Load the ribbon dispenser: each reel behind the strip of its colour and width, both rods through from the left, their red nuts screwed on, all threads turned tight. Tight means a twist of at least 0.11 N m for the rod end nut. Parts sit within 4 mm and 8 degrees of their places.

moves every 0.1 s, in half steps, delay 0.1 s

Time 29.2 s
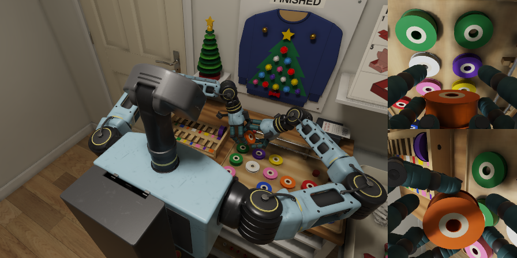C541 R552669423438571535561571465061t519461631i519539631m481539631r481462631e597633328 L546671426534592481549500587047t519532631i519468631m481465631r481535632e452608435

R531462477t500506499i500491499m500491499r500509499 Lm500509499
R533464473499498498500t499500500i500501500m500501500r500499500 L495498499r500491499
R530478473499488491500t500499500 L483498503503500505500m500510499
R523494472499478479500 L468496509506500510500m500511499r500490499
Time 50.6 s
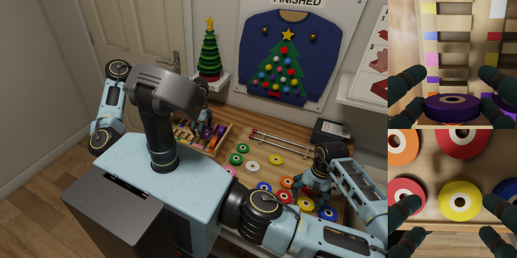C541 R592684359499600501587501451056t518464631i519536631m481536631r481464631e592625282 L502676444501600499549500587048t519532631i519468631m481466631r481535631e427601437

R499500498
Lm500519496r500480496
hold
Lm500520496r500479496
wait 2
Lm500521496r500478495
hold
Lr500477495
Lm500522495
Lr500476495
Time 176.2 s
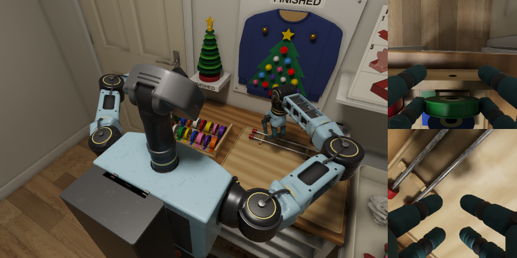C541 R579674433503599515514515402012t519485629i519513629m481513629r481487629e588620349 L468683489481598510548500588048t519532631i519468631m481466631r481534631e416617440

R548544553518590503500t500497502i500504502m500504502r500495502 L499506498506500510500r500477494
R542540547515578502500t500503499i500494498m500494498r500506498 L508508493513500522500r500476494
R534532538513564502500t500499501i500504501m500504501r500497501 L516508488522500541500m500523494
R524522525510544501500 L523508484529500553500t500513500i500487500m500510498r500489498
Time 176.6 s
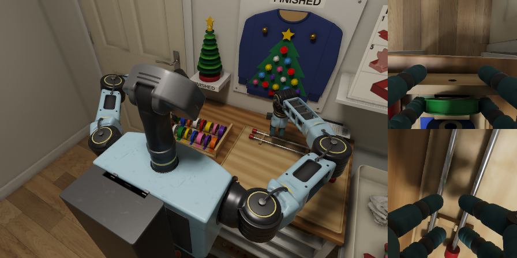C541 R586681441509597520470522407013t519484630i519513630m481513630r481486630e586623353 L468685489476596513548500588048t519532631i519468631m481466631r481534631e418616440

R513510511507526500500r500496502 L523506484533500559500t500515500i500485500m500506499r500493499
Ri500502501m500502501 L520504486532500553500t500513500i500487500m500504499r500496499
R502500499 L513502490524500540500t500508500i500490500m500502500r500498500
L508502493513500522500i500492500m500500501r500501500
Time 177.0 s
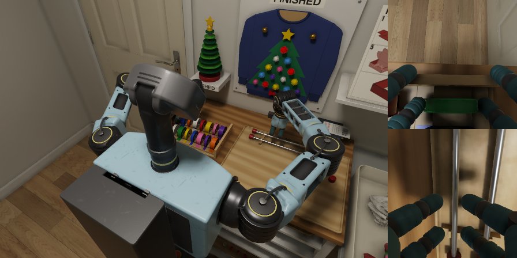C541 R589684444513597522452526416016t519484631i519516631m481516631r481484631e584625355 L471685487448581528548500588072t519545631i519457631m481464631r481535631e433616441

L504500495506500510500m500498500r500502500
Lt500499500i500498500m500496500r500504500
Li500502500m500495500r500506500
Lm500492500r500509500
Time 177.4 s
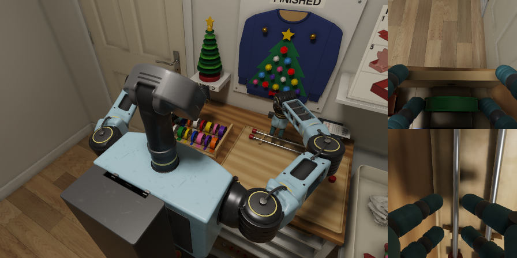C541 R590684444513597523452526416016t519484631i519516631m481516631r481484631e584625355 L472686487440573533549500587082t519548631i519450631m481462631r481538631e438617440

Lm500493500r500508500
L498488497m500494500r500506500
L498466497
L498448497497500495500
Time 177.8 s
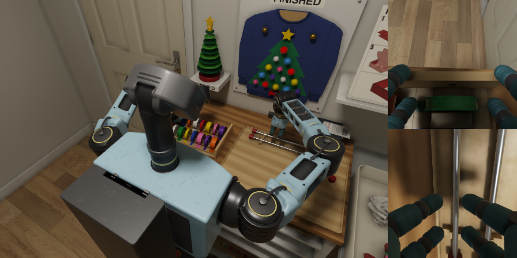C541 R590684444513597523452526416016t519484631i519516631m481516631r481484631e584625355 L472685487440573533549500587079t519547631i519452631m481455631r481545631e438617440

L497440499494500485500
L494436501487500475500
L489434504481500467500e444466496
L482432509478500462500t500498500i500503500m500502500r500497500
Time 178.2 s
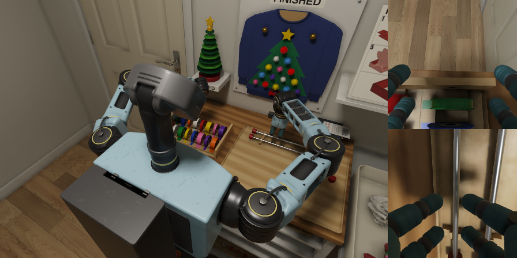C541 R590684444513597523452526416016t519484631i519516631m481516631r481484631e584625355 L471676487446578531549500587079t519547631i519452631m481453632r481547631e433613440

L475434513477500458500t500494500i500509500m500508500r500491500
L467438515477500458500t500499500i500502500m500502500r500498500
L462444518478500459500t500495500i500508500m500507500r500493500
L462450518481500465500t500501500i500498500m500498500r500503500
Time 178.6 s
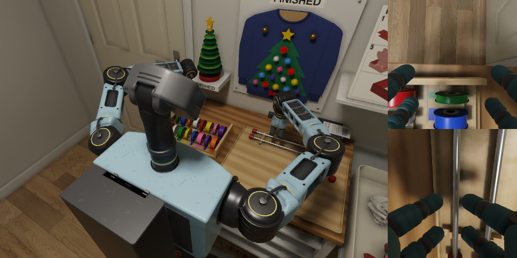C541 R589684444513597523452526416016t519484631i519516631m481516631r481484631e584625355 L468666488466592519549500587070t519544631i519457631m481457632r481542631e421608439

L467460515485500471500
L478472511489500481500i500496500
L489484504494500490500
hold
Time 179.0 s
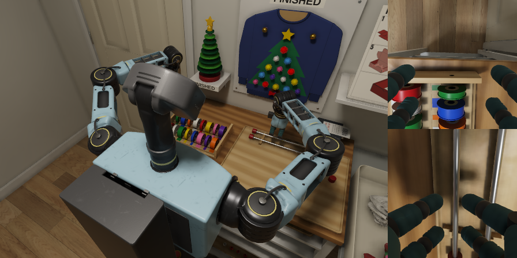C541 R589684444513597523452526416016t519484631i519516631m481516631r481484631e584625355 L463658491484598509549500587072t519544631i519456631m481456632r481544631e412608437

hold
hold
R501514497
R502532499500502500500
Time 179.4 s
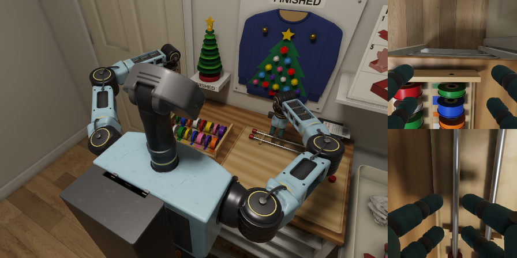C541 R589684445513597523452526416016t519484631i519516631m481516631r481484631e584625355 L463658492485598509549500587073t519545631i519455631m481456632r481544631e412608437

R503542501
R504544502500504500500
R504538502
R502534503
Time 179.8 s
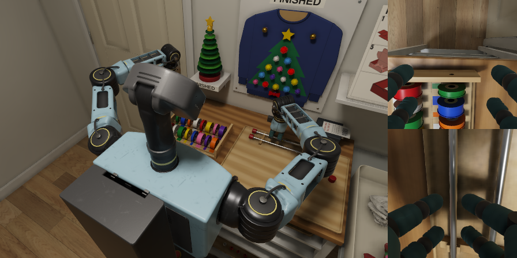C541 R590692445513597522451526417016t519484631i519516631m481516631r481484631e583628357 L463658492485598509549500587073t519545631i519455631m481456632r481544631e412608437

R501520502
R502510499
hold
Rt500505500i500495500m500495500r500505500
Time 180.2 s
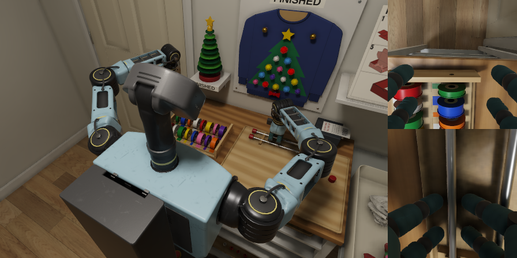C541 R590695446513597522450526417016t519484631i519516631m481516631r481484631e582630357 L463658492485598509549500587073t519545631i519455631m481456632r481544631e412608437

R499500498
Rt500505500m500495500r500505500
Rt500505500i500495500m500495500r500505500
R501500497t500505500i500495500m500495500r500505500
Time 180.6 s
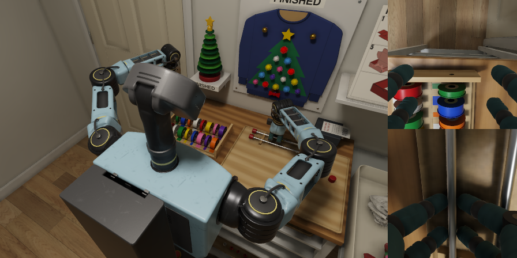C541 R590695446513597522450526417007t519489631i519512631m481512631r481488631e582630357 L463658492485598509549500587073t519545631i519455631m481456632r481544631e412608437

Rt499500500m500498500r500505500
Rt500503498i500497498m500496498r500504498
Rt500506497i500492496m500491496r500508496
Rt500509496i500488494m500487494r500513493
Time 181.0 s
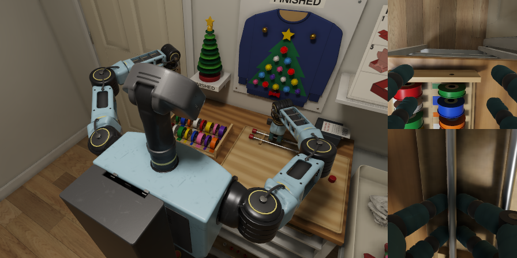C541 R590695446513597522450526417003t519490631i519510631m481510631r481490632e582630357 L463658492485598509549500587073t519545631i519455631m481456632r481544631e412608437

hold
hold
Rr500511495
R499498498
R499500498
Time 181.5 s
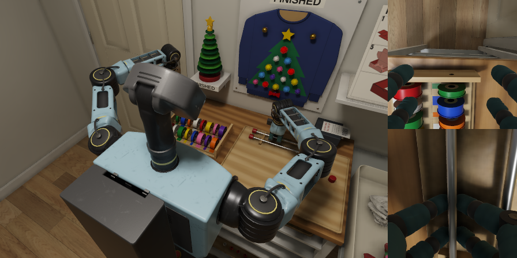C541 R591695446513597522450526417001t519491630i519509630m481509631r481492631e582630357 L463658492485598509549500587073t519545631i519455631m481456632r481544631e412608437

R499502498
hold
R501502497
Rt500505498r500508496
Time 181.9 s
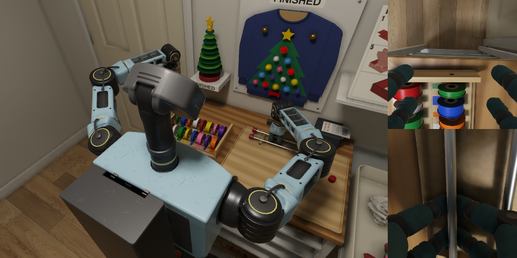C541 R591696446513597522450526417000t519496629i519504628m481505629r481495629e581630358 L463658492485598509549500587073t519545631i519455631m481456632r481544631e412608437

Rr500509496
Ri500494498m500492496
Rt500500502i500506503m500499502r500500502
Rt500498501i500502501m500500501r500499500
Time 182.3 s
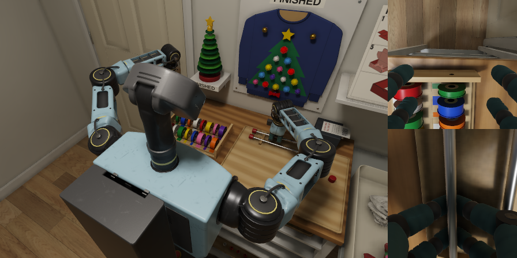C541 R591696446513597522450526417000t519496629i519504629m481505629r481496629e581630358 L463658492485598509549500587073t519545631i519455631m481456632r481544631e412608437

Rt500501499i500496498m500495498r500505498
R499492498t500505497i500490495m500490495r500511494 L507500491500500496500t500489500i500511500m500511500r500489500
R499476498 L521500481498502489500
R499456498t500506498i500491496r500510495 L541502467497504479500t500489500i500511500m500510500r500489500
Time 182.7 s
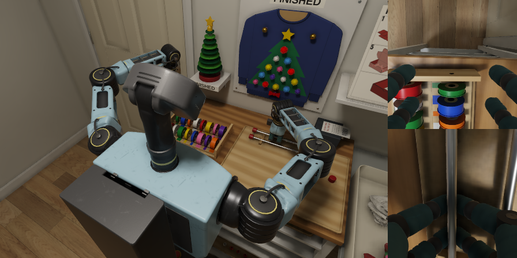C541 R591695446513597522450526417000t519495629i519504629m481504630r481495630e581630358 L463658491486599509549499587063t519539631i519460631m481460632r481540632e412608437

R498440497m500491495 L560502453496504470500t500488500i500512500m500511500r500488500
R489430493498498501500r500510495 L575502442495504461500t500497499i500503499m500503499r500497499
R470418492497498502500i500493497m500490495 L585502436494504455500t500494499i500509498m500510498r500491498
R442422488495498503500 L589504431495506452500t500498499i500502499m500503499r500498499
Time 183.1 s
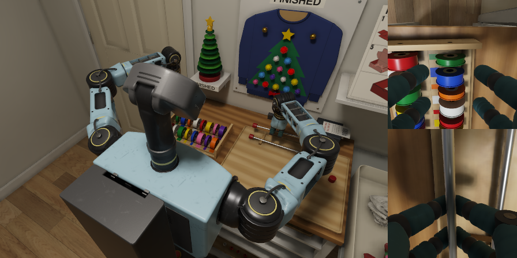C541 R590686446513597522451525417000t519496630i519503628m481504630r481496629e582626357 L474659484503600507550492586043t519529631i519470631m481470631r481530631e409610437

R412434485493498504500 L591504430494506450500t500495499i500507499m500507499r500493499e479516496
R390448484 L589504431495506452500t500498501i500502501m500502501r500498501
R379458481493498504500t500506497 L586504433493506453500t500498500i500504500m500504500r500496500
R374462480 L576504441494504459500t500501501i500499501m500499501r500501501
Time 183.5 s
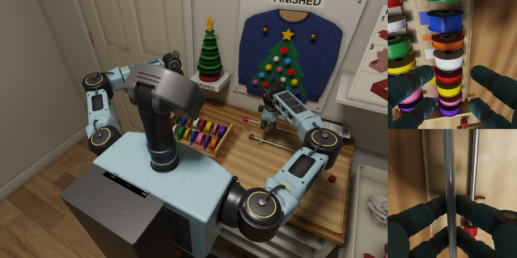C541 R575675444511597519451522416000t519495630i519504629m481504630r481496629e582621357 L490660473530595503550481585033t519525631i519475630m481475631r481524631e405612436

R372464481493498504500i500491496 L560502453494504466500i500499500m500499500
R375468489 L541502467497502476500t500501500
R377476501495498503500 L523500480
R388488515
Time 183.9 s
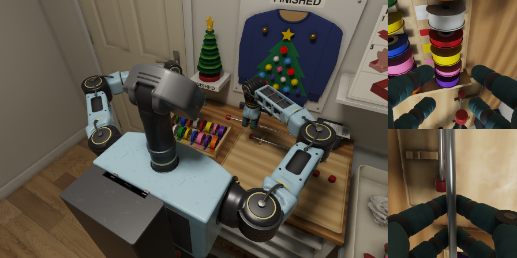C541 R554669442510598516452519415000t519495630i519504629m481504630r481496629e578617361 L500661465547588500547475584034t519525631i519475631m481475631r481525631e403615436

R402498528
R419504532
R436506529
R456504519
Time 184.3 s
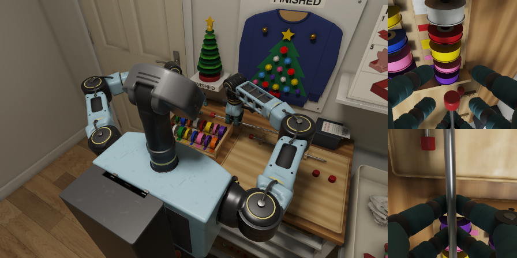C541 R538669447509598515452517414000t519495630i519504629m481504630r481496629e568617369 L500661465548588500547474584035t519525631i519475631m481475631r481525631e403616436

R476500510
hold
R499498498
hold
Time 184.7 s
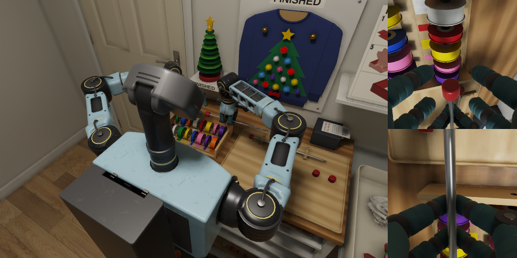C541 R533669449509598515452517414000t519495630i519504629m481504630r481496629e563617372 L501661465548588500547474584035t519525631i519475631m481475631r481525631e403616436

hold
B500503500
B500510500
B500521500
B500531500
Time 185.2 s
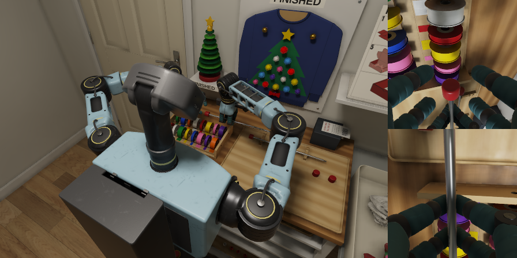C541 R532669450509598515452518414000t519495630i519504629m481504630r481496629e562617373 L500660465548588500547474584035t519525631i519475631m481475631r481525631e401616437

B501541500
B501548500
B501553500
B501556500
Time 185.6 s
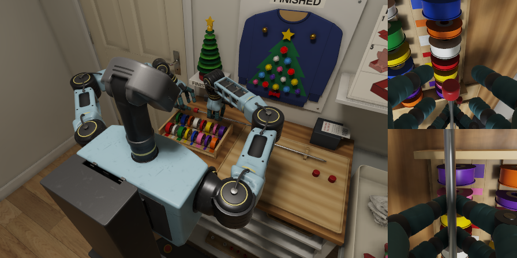C541 R518669459509598515452518414000t519495630i519504629m481504630r481496629e547617382 L485660474548588500547474584035t519525631i519475631m481475631r481525631e387616445

B501557500
B500555500
B500551500
B500545499
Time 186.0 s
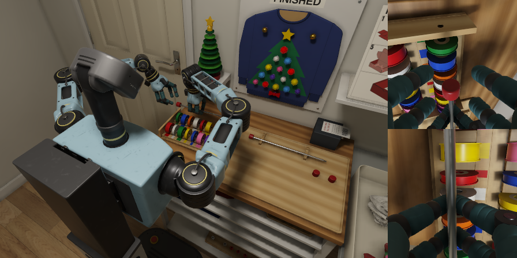C541 R496669472509598515452518414000t519495630i519504629m481504630r481496629e526617395 L463661488548588500547474584035t519525631i519475631m481475631r481525631e366616458

B501538499
B501529500
B500519500
B500508500
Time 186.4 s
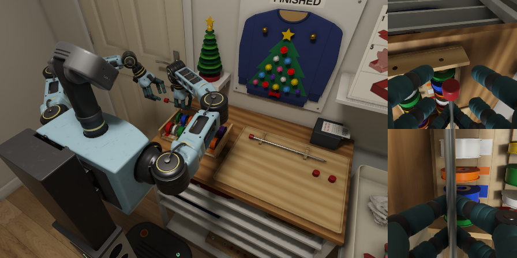C541 R480669482509598515452518414000t519495630i519504629m481504630r481496629e510617404 L448661497548587500547474584035t519525631i519475631m481475631r481525631e350616469

hold
hold
hold
hold
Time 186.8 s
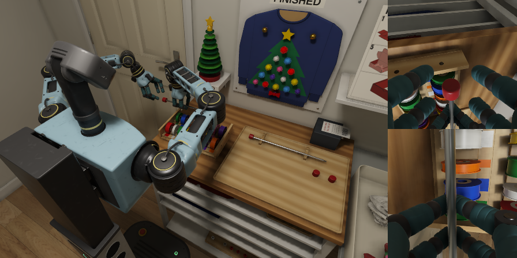C541 R481669481509598515452518414000t519495630i519504629m481504630r481496629e510617405 L448660497548588500547474584035t519525631i519475631m481475631r481525631e350616469

hold
hold
hold
L502498496
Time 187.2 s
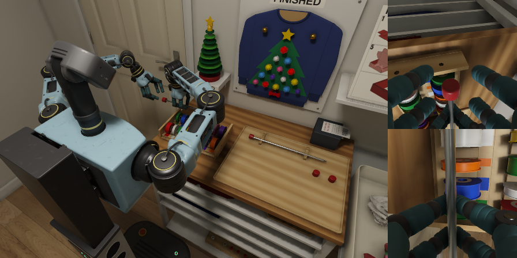C541 R480669482509598515452518414000t519495630i519504629m481504630r481496629e510617405 L447661498548588500547474584035t519525631i519475631m481475631r481525631e350616469

hold
hold
L509510495
L515522491
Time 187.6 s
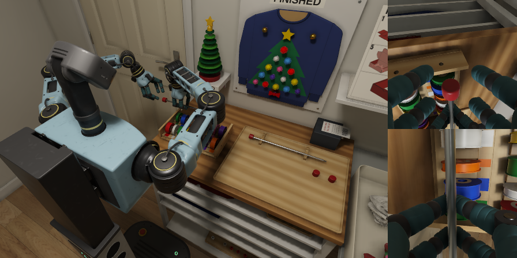C541 R480669482509598515452518414000t519495630i519504629m481504630r481496629e510617405 L447661498548588500547474584035t519525631i519475631m481475631r481525631e350616469

L520530490
L521532492t500495500i500505500m500506500r500494500
L518530494t500498500i500501500m500502500r500498500
L516526495t500496499i500507499m500507498r500492498
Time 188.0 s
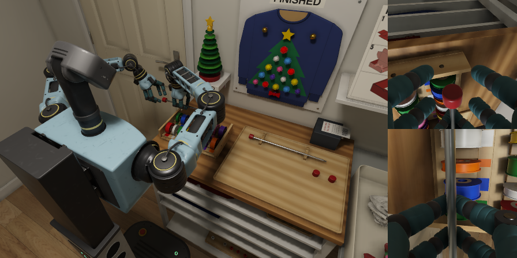C541 R480669482509598515452518414000t519495630i519504629m481504630r481496629e510617405 L450665497548588500547474584033t519524631i519475631m481476631r481524631e352617470

Lt500496500i500504500m500505500r500495500
L505508497
Lt500497501i500503501r500500501
Lt500496500i500503500m500498500r500501500
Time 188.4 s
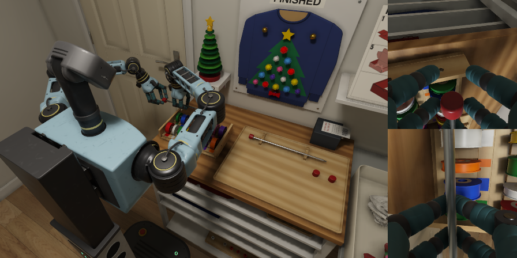C541 R480669482509598515452518414000t519495630i519504630m481504629r481496629e510617405 L452669497548588500547474584023t519519631i519480630m481481631r481519631e353618470

Lt500496500i500504500
Lt500499499i500502499m500504499r500495498
Lt500496499i500507498m500511498r500489497
Lt500495498i500508497m500512497r500488497
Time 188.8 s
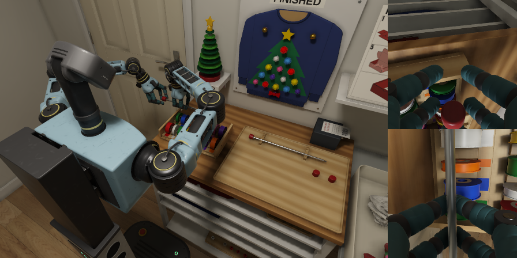C541 R480669482509598515452518414000t519497629i519502629m481505630r481495629e510617405 L452669497548588500547474584016t519516631i519484631m481480631r481519631e353618470

Rr500511495 Lt500501501i500499501m500499501r500501501
Lt500498500i500503500m500502500r500498500
Lt500500501i500500501m500499500r500501500
Lt500505500i500495500m500495500r500505500
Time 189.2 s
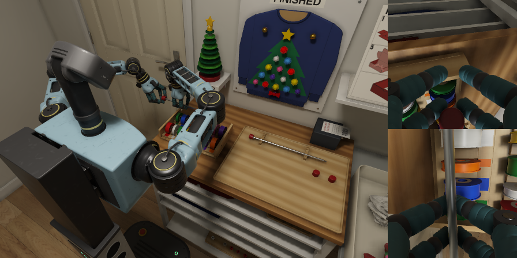C541 R480669482509598515452518414000t519496629i519503629m481506630r481494630e510617405 L452669497548588500547474584010t519514630i519488630m481487630r481513630e353618470

Lt500512501i500487501m500488501r500512501
Lt500513500i500485501m500486501r500514501
Lt500509500m500490501
hold
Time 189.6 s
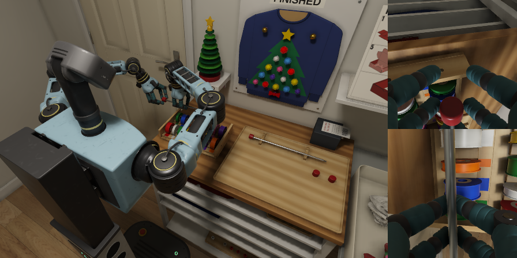C541 R480669482509598515452518414000t519496629i519503629m481506630r481494630e510617405 L452669497548588500547474584028t519523631i519479631m481478631r481521630e353618470

hold
hold
hold
hold
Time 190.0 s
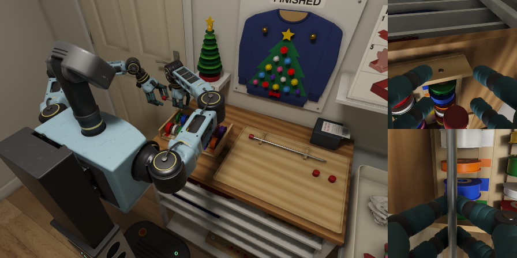C541 R480669482509598515452518414000t519497629i519503629m481505630r481496630e510617405 L452669497548588500547474584037t519527631i519473631m481473631r481527631e353618470

hold
hold
hold
hold
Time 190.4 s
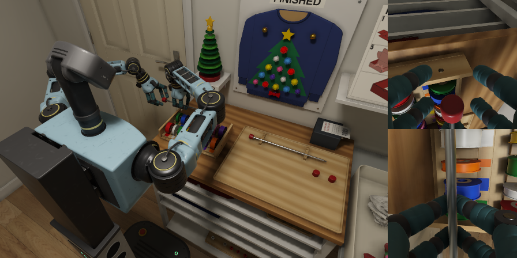C541 R480669482509598515452518414000t519496630i519504630m481505630r481496630e510617405 L452669497548588500547474584038t519527631i519473631m481473631r481527631e353618470

L500496496
L497494495t500495500i500505500m500506500r500495500
Lt500489500i500511500m500512500r500489500
Lt500489500i500511500r500489500
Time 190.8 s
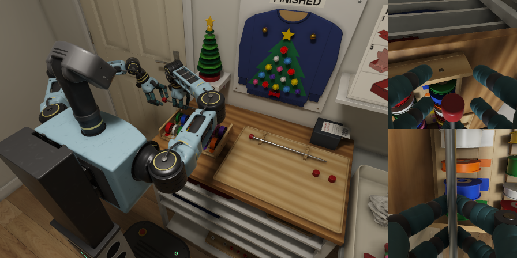C541 R480669482509598515452518414000t519496630i519504630m481505630r481496630e510617405 L452668496548588500547474584033t519524631i519475631m481476631r481525631e353618470

L501498497t500499500i500503500m500504499r500497500
Lt500497499i500507498m500508497r500493498
Lt500496498i500507497m500510496r500491497
Lt500494498i500508497m500510497r500490497
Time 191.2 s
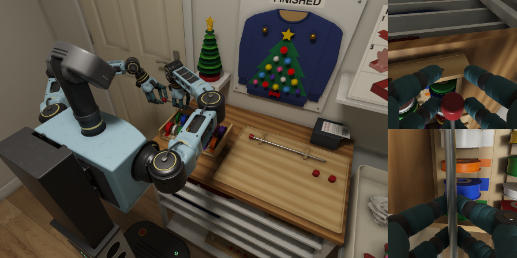C541 R480669482509598515452518414000t519496630i519504630m481505630r481496630e510617405 L452668496548588500547474584019t519518631i519483631m481482631r481519631e353618470

hold
hold
Li500501500
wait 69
R497500499 L489500502
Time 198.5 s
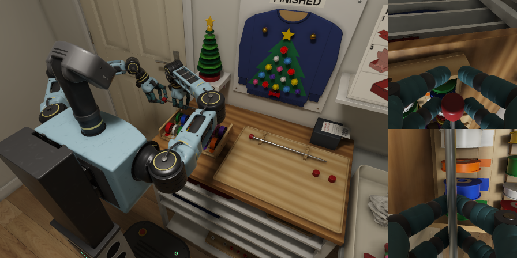C541 R480669482509598515452518414000t519496630i519504630m481505630r481496630e510617405 L452668496548588500547474584006t519513629i519490628m481483631r481519631e353618470

R492500502503500501500 L476502510
R484502505505500501500 L457504521
R477504509508498502500 L441504533
R469508514508498502500 L422508542
